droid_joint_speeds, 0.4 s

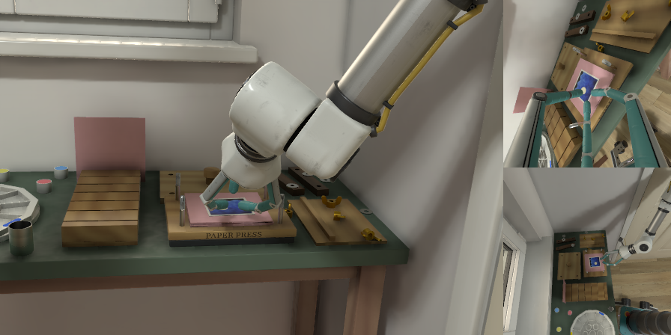R joints 43 83 -119 112 -64 -39 -39, 366 -340 69, 74 17 -66, -65 -7 -75, 19, tips 0 -16 199, 14 8 199, -14 8 200. Torso joints 484. Base. Camera -451 -380 380, 95 2 -30, 4 -100 5

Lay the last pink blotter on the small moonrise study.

[0.06, -0.18, 0.07, 0.29, 0.74, -0.58, 0.92, 0.87, 0.000, 0.000, 0.000, 0.000, 0.000, 0.000, 0.000, 0.000, 0.000, 0.000, 0.000, 0.000, 0.000]
